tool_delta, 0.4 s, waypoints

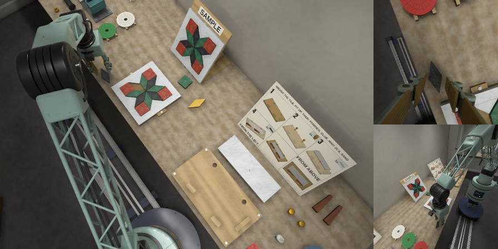R -427 1204 703, 0 100 0, 99 0 17, 50. Base. Camera 1272, -1 94 33, 100 1 0

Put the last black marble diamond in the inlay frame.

R500499531500500500500 B500500500
